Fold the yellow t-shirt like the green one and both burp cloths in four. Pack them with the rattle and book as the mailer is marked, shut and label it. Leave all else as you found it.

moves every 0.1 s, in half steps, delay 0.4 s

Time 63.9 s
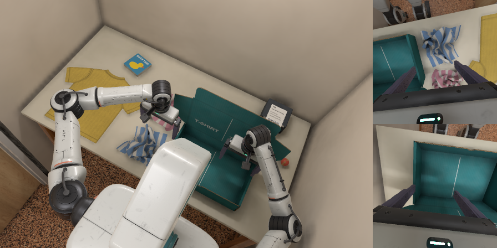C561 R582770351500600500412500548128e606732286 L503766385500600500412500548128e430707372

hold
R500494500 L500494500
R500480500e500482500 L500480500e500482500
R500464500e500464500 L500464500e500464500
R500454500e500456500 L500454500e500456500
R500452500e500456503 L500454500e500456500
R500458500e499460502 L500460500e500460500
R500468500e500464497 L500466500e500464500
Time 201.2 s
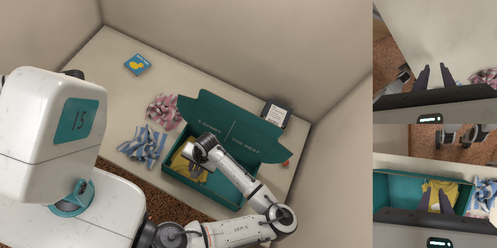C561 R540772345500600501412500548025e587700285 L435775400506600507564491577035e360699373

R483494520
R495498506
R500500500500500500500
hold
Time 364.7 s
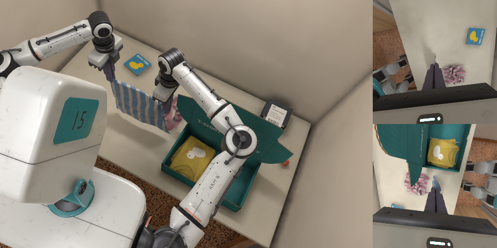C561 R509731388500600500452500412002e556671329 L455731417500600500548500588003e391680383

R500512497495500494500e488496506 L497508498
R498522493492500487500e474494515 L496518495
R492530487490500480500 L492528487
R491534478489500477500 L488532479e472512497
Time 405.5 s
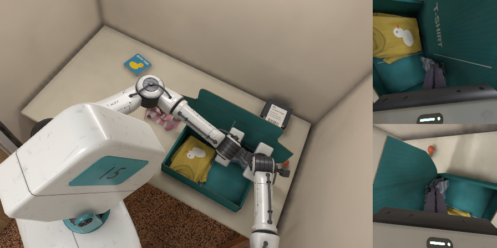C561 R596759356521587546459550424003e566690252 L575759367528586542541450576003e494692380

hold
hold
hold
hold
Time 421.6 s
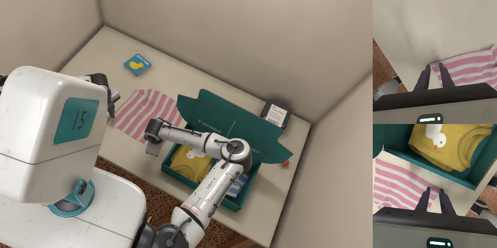C561 R503789375503599514472515405039e559692329 L448789405500600500563500578038e380704380

L505500504500496500500
hold
R500500500500500500500
Re499492502
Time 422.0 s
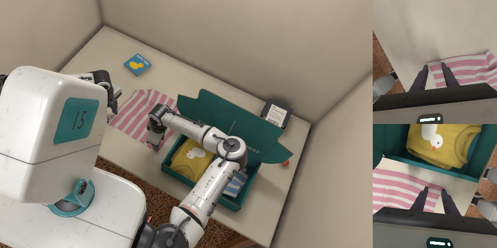C561 R504787378501600502462502408043e557693331 L450787407500600500557500582044e382704380

hold
hold
R500516503500504500500 L502514504500494500500
R501530506500510500500 L502530507500490500500
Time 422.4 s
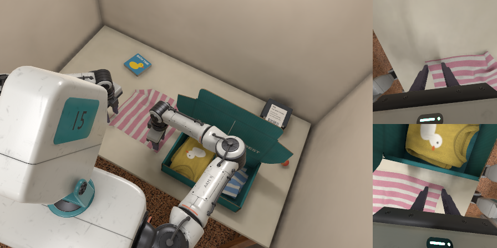C561 R504787378500600500460500408043e556694331 L450787408500600500555500583044e382704380

R501532506500512500500 L502532504500490500500
R500526503500510500500 L502524504500490500500
R500520500500506500500 L502518501
R498514499 L500514497
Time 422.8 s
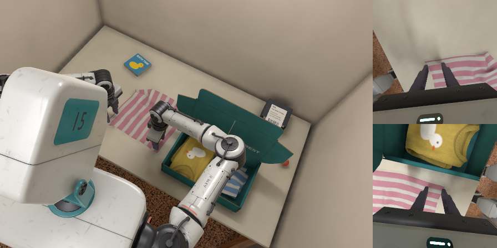C561 R504788379500600500459500409043e556694331 L450788408500600500554500584044e383705380

R496508492 L494508491
R492504484 L491504486
R487504473 L485504477500498500500e478494496
R482504464 L478504466
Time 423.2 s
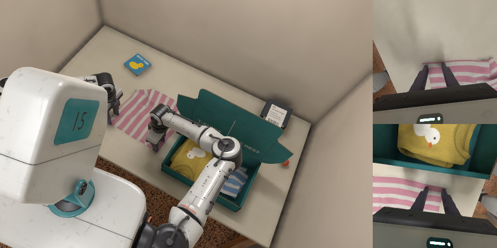C561 R504794379500600500452500412043e554697332 L451794409500600499548501588044e384708380

R476504458 L474504458
R476504455 L473504455
R477504453 L472504457
R480504456e500496500 L474504461
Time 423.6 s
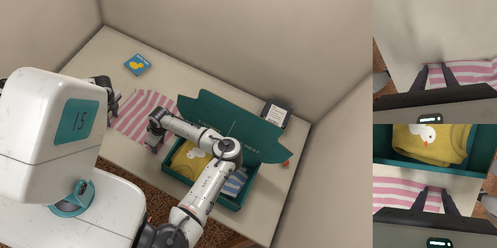C561 R502795375500600500452500412043e555697331 L449795405500600500548500588044e380707379

R483504465 L479504467
R486504475 L486504475
R493504485 L492504487
L496504495
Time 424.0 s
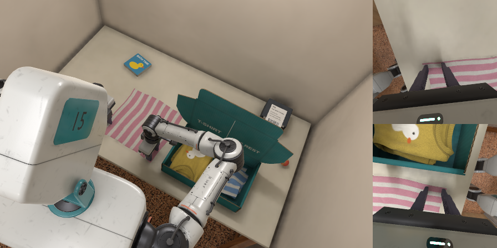C561 R497795367500600501452500412043e556697331 L444795397500600500548500588044e374707377

R501504496
hold
hold
R501496498 L498496499
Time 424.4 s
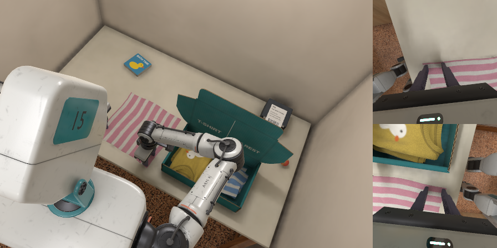C561 R494795362500600501452500412043e556697331 L441795392500600500548500588044e370707376

R501486498 L498486499
R503474502 L502472504
R506466509500500500505 L508466509500502500504
R514464528 L519466524
R526468546 L532468544500500500500
R532476558 L538476553
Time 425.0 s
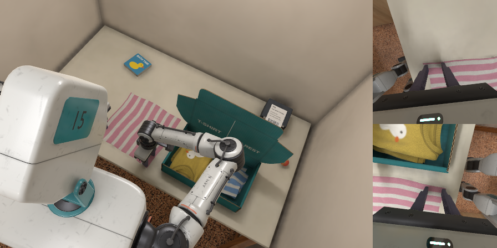C561 R494793362500600500452500412043e556695331 L441793392500600500548500588044e370706376

R534486562e494490505 L540486557
R532498558 L537496554
R528506553 L534506548e549498511
R522510541 L527510537503500500503
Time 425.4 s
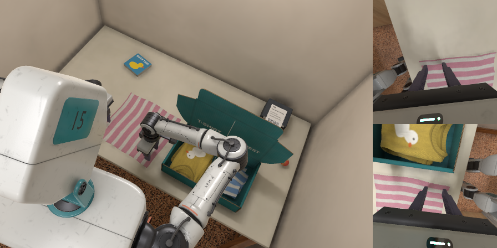C561 R498785370500600500452500412048e557692330 L446785399500600500548500588048e376704379

R515510526 L517510527
R506506512 L508506513
hold
L503500500
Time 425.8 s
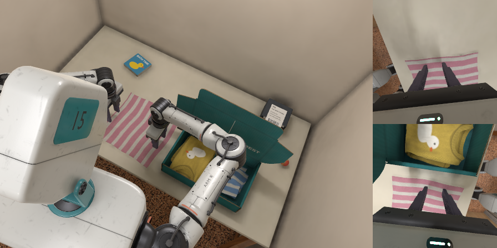C561 R505785381500600499452499412048e555692332 L453785409500600499548501588048e385704381

L500500500500500500500
R502500501 L500500500
hold
hold
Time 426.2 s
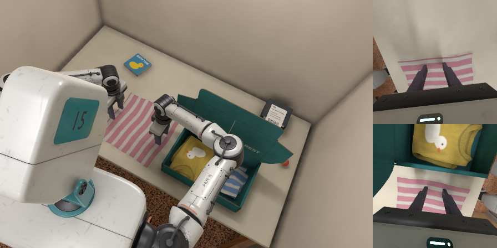C561 R506786384500600500452500412048e554693332 L456786412500600500548500588051e389704381

hold
R503520500 L499522504
R507540498 L498540509
R506540499 L500540507
R502528501 L500530503
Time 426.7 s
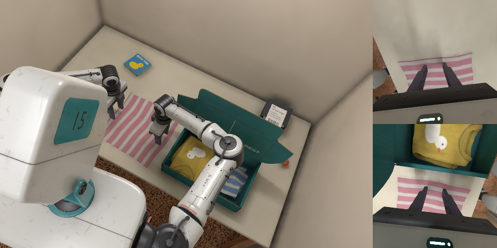C561 R507786384500600500452500412048e554693332 L456786412500600500548500588051e389704381

R500520500 L500518500
R500512500 L498510499
L500504500500500500497
L500504500500500500509
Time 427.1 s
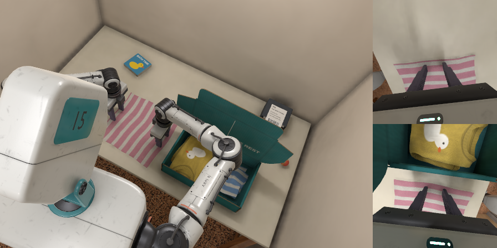C561 R508793384500600500452500412048e554698332 L456793414500600500548500588051e391708381

hold
R501504498500500500492 L500504500500500500490
hold
hold
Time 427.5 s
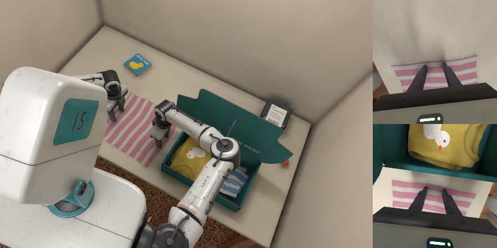C561 R508795384500600500452500412048e553699332 L456795414500600500548500588051e391708381

hold
hold
hold
R500504500500500500491 L500504500500500500490
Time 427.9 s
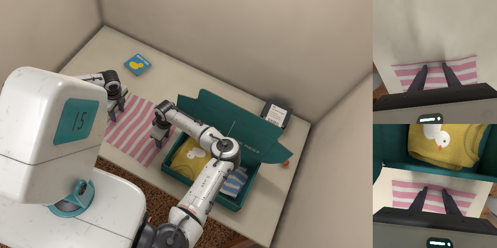C561 R508795384500600500452500412040e554699332 L456795414500600500548500588050e391708381

hold
hold
hold
R501504498500500500491 L500504500498500499492
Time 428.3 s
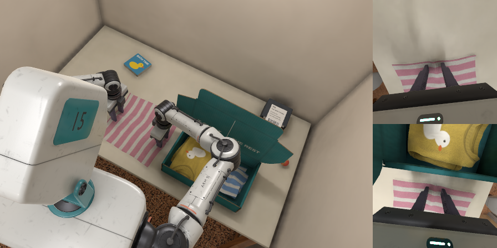C561 R508795384500600500452500412032e554699332 L456795414500600500548500588032e391708381

hold
hold
hold
R500504500500500500490 L497504500500500500490
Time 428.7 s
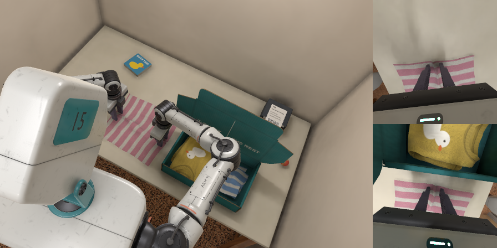C561 R507795384500600500452500412023e554699332 L456795413500600500548500588023e391708381

hold
hold
hold
R503504500500500500493 L500504500500500500493
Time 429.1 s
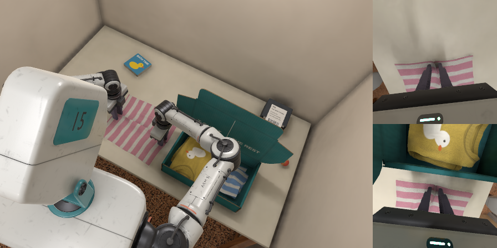C561 R507795384500600501452500412013e554699332 L456795414500600500548500588013e391709381

R503504500500500500493 L500504500500500500493
R500504500498500499495 L500504500500500500495
hold
hold
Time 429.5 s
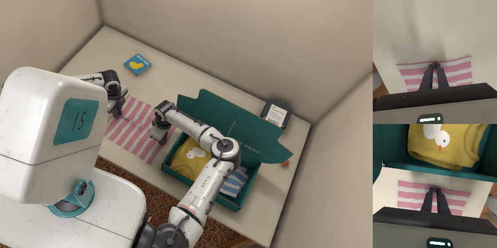C561 R507795384500600501452500412003e554699332 L456795413500600500548500588003e391709380

hold
hold
hold
hold
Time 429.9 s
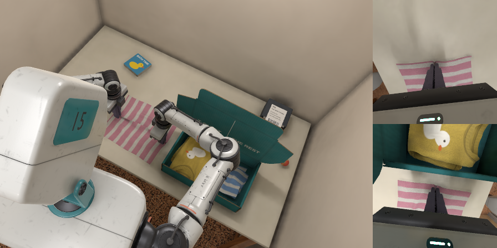C561 R507795384500600500452500412002e553699332 L456795413500600500548500588002e391709380

hold
R501502498 L500502500
hold
R502500501 L500500500
R500498500 L500498500
R500498500
L500498500
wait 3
R500492500 L500492500
R500482500e503484500 L500482500
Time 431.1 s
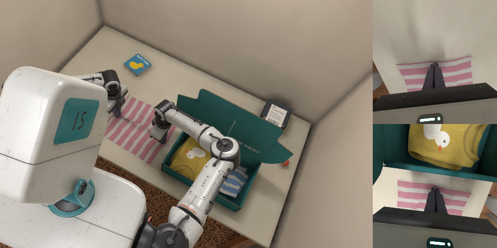C561 R508795384500600500452500412002e553698332 L456795413500600500548500588002e390708381

R500470500e507476498 L500470500
R502462501e506476499 L499464502
R502458501 L499458502
R500456503 L500454500499500502500
R500454503 L502454501
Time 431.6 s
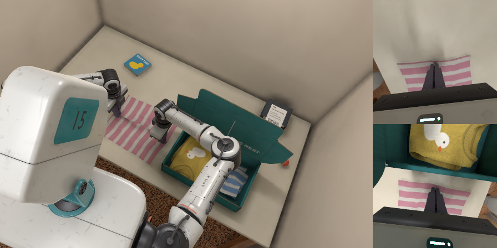C561 R508793384500600500452500412002e554697332 L456793413500600500548500588002e390707381

R502450501 L502450501
R502448504 L500448503
R504446505 L502446504e499470504
R505442506e502468497 L502444507e502468504
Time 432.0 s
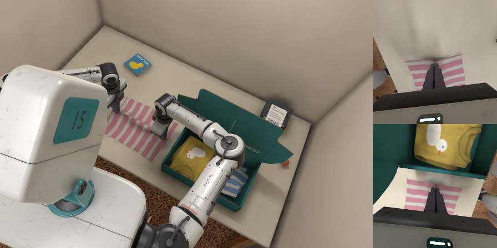C561 R508782385500600500452500412002e556690332 L456782414500600500548500588002e389702382

R504442508e502466497 L502442507e502470504
R502452507e500472497 L504452505
R502466504 L504466505
R500482503 L502482504
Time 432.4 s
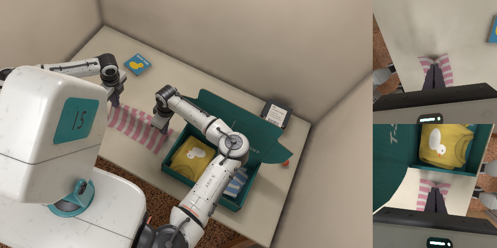C561 R509770386500600500452500412002e557684331 L456770414500600500548500588002e388696383

hold
R500500500 L500500500
hold
hold
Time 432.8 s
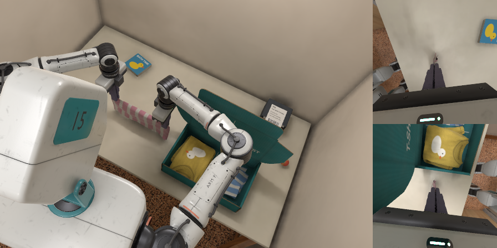C561 R509760387500600500452500412002e557680330 L457761416500600500548500588002e389692383

hold
hold
hold
hold
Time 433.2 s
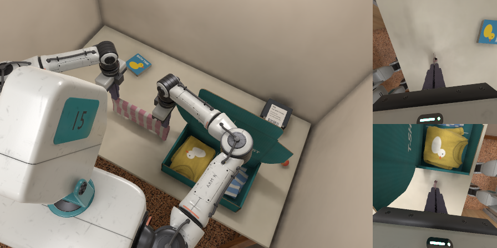C561 R509760387500600500452500412002e557680330 L457760416500600500548500588002e389692383

hold
hold
hold
hold
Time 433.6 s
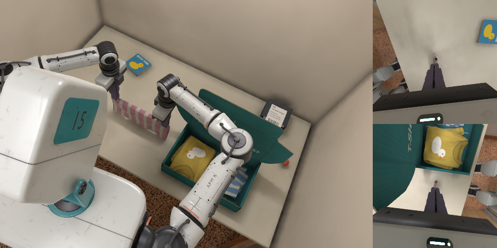C561 R509760387500600500452500412002e557680330 L457760416500600500548500588002e389692383

hold
hold
hold
hold
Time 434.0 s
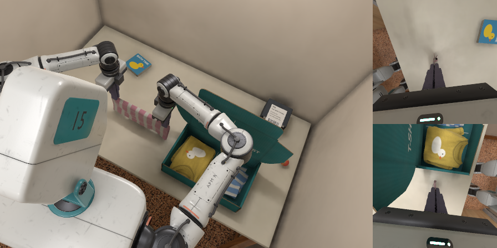C561 R509760387500600500452500412002e557680330 L457760416500600500548500588002e389692383

hold
hold
hold
R500508497503500500500 L498508496503500500500
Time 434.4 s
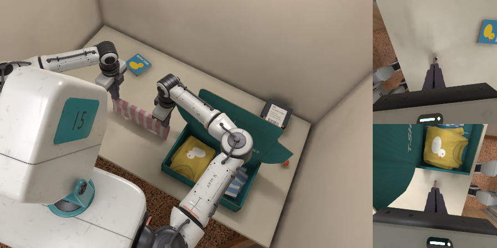C561 R509760387500600500452500412002e557680330 L457760416500600500548500588002e389692383

R498516493506500499500 L495516494505500496500
R492522487508500496500 L491522488506500495500
R491524481509500494500 L487524483509500494500
R488520476509500494500 L487522478512500494500
R485516474512500494500 L485516474512500494500
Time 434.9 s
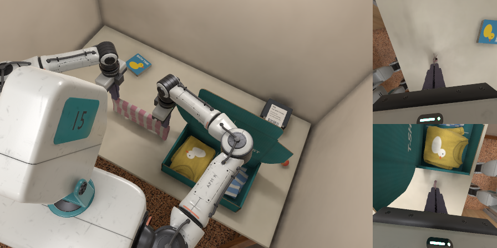C561 R509762387501600501452502412002e558680330 L456762415500600501548499588002e387693383

R484514471513500492500 L483514470512500494500
R484516468513500492500 L481516469512500494500
R482518467513500492500 L481518469513500492500
R483522465514500491500 L482522467514500491500
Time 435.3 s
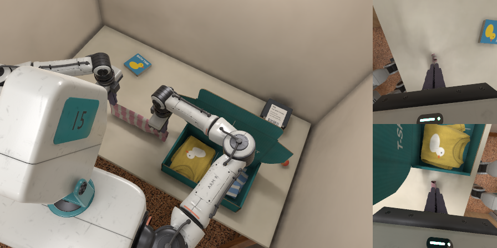C561 R507766382505600509452510413002e559681329 L454766411505599509548489587002e378695381

R482526467514500491500e487500511 L482526467514500491500
R484528468514500491500e482504514 L483526470516500492500
R485530469516500492500e475512517 L484530471516500492500
R484532471516500492500e474522518 L484532471516500492500
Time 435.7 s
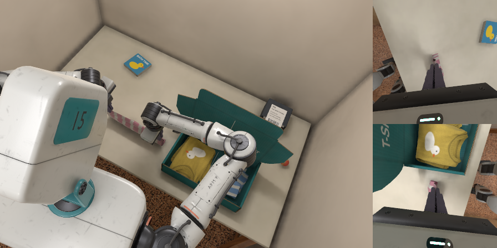C561 R503770375511597520453522415002e559681329 L450770404511597520547478585002e368698377

R485532474514500491500e473528520 L485534474513500492500
R486534475513500492500e467530521 L485534477513500492500e475518479
R488536476513500492500 L486536475515500493500e480520480
R488536476513500492500 L488536476516500492500e481524479
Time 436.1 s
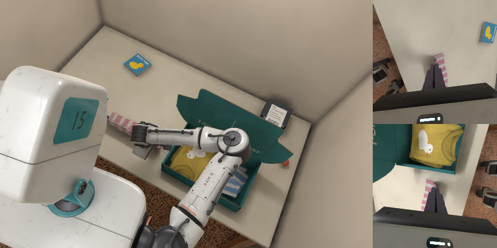C561 R499776369516594530455534417002e555682332 L446776398516594530545466582002e361701373

R488536476516500492500 L487536478514500491500
R488532479515500493500 L488532479513500492500
R489526482512500494500 L491526481512500494500
R492522484509500494500 L492522487509500494500
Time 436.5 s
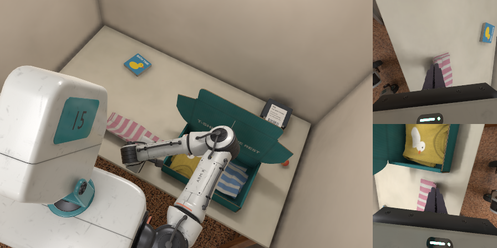C561 R496784362523588541458547422002e546691337 L443784391522588541543453577002e355707367

R496516489505500496500 L493516490505500496500
R496508495504500498500 L498508493504500498500
R500504497 L500502497
hold
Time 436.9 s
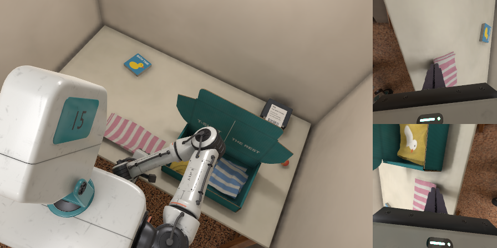C561 R493791358527582550460557428002e538699340 L441791387527583549540444572002e351712363

hold
R500500500
R500500500500500500510 L499500502500500500510
R500498500498500499507 L500500500500500500507
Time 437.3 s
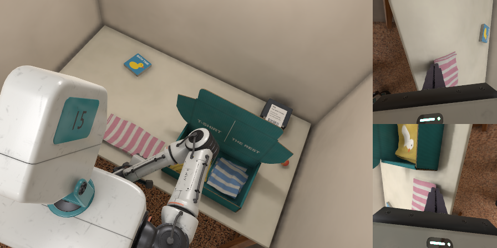C561 R493793357528581552461559429002e537701340 L440793386528581551539441571002e351713362

R500498500497500500516 L500498500499500502516
R500496500 L502496501
R502494501499500502510 L502494501499500502510
R500492500499500502500 L500492500497500500500
R498490499496500502500 L498488499496500502500
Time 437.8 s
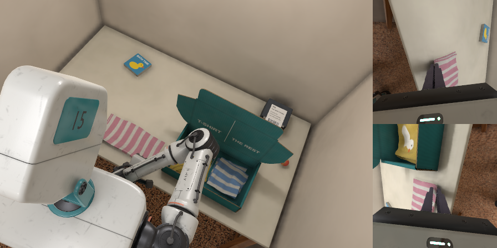C561 R493793357528581551461558429012e537701340 L440793386528581551539442571008e351713362

R495484494492500504500 L495484494492500504500
R492480487488500506504 L492480487488500506504
R492472484484500508500 L492472484486500509500
R493468485483500510500 L492470484483500510500
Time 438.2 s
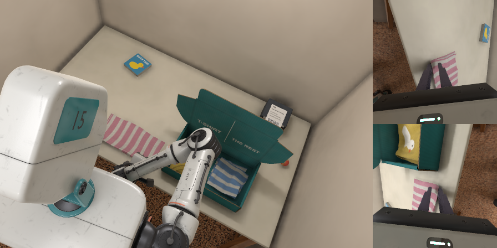C561 R493791357527583549460556428022e539699339 L440791386527583549540444573022e351712363

R496480492 L496480492488500506500
R498494496496500502500
L500500500
hold
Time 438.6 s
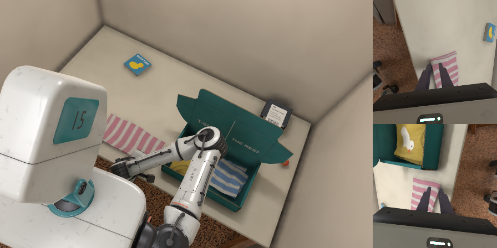C561 R491785353522589540457545422026e544694338 L438785382522589540543454578026e351707364

hold
hold
R505490514494496501509e514480495 L502490504495496504509
R511480526489492504527e531462488 L507478508488490506527
R514470538481486509500 L514470508481486509500
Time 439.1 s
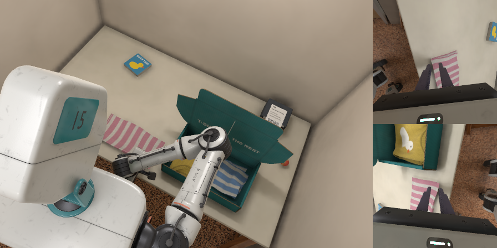C561 R491784353521590538457544421026e545693338 L438784382521590538543456579026e351706365

R511466546474482511534 L516468505477482511534
R507474548478476509500 L517474497478478509500
R504488545482472507500 L514488491482472504500e538494523
R501494546486468505500 L516496489486468499500e533498517
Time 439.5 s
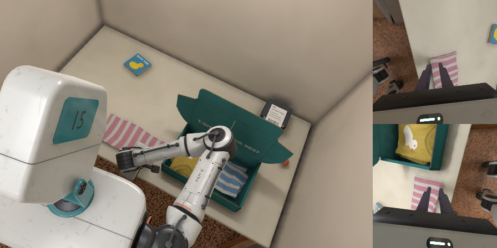C561 R493780358516594532461535415036e551686335 L439780383515594532539465585034e355704369

R497496548490466503500 L519498487488466499500
R493498547492464501500 L523498485491466498500
R488500546492464501500 L525498483491466498500
R485500544492464501500 L526498482490466497500
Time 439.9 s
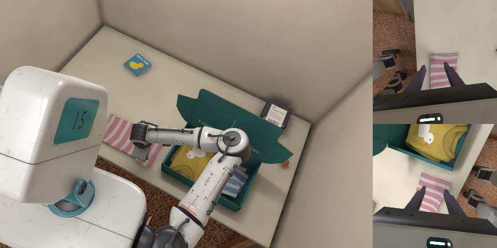C561 R494776368505598519478520405060e556682331 L443776382506598520522479595060e364703374

R486500539490464503500 L526500482490466497500
R484500535490464503500 L525500483491466498500
R483500530492464501500 L525500483491466498500
R481500523494464501500 L523502485491464498500
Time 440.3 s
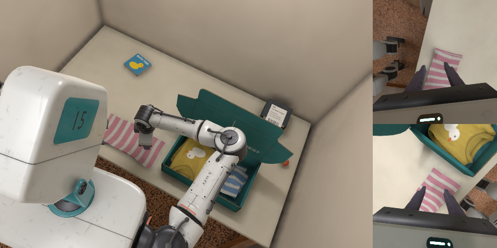C561 R492776378500599513501513401060e554683333 L448776379503599515498485599060e370704376

R481502519496464499500 L522502487494464498500
R483504517496464499500 L521504488497464498500
R482508514498462499500e473504513 L519508491497464498500
R483512513500462497500 L520512493497464498500e520508503
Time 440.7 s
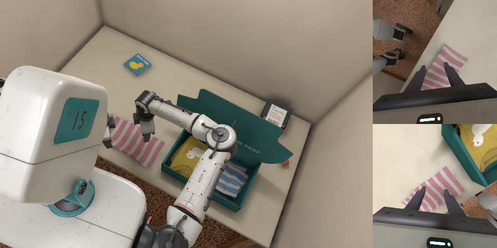C561 R488776385496600505528506404060e548686336 L453776375502600508472493596060e377707378

R482514514498464499500 L522516494497464498500
R483518513498464499500 L521518495498464499500
R484522511498464499500 L519520494498464499500
R483522513498464499500 L521522495500464497500
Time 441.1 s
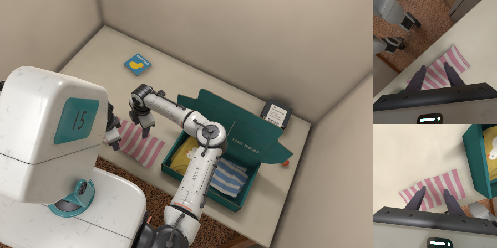C561 R484778389496600501557503418060e540689340 L459778372501600505443497582060e383711379

R484522511500466497500 L520524497500466497500
R490520507501472498500 L516518499498472499500
R492516504500480500500 L508514499498480499500
R496508502500488500500 L506508499500490497500
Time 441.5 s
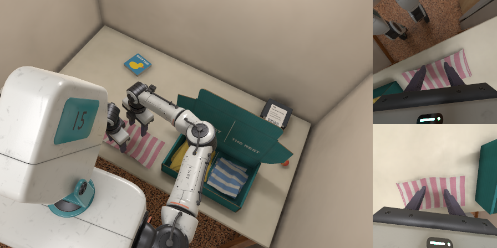C561 R480782391497600498575501434060e535693341 L463781371501600504424498565060e387714378

hold
R500500500
hold
R500502503 L500502500
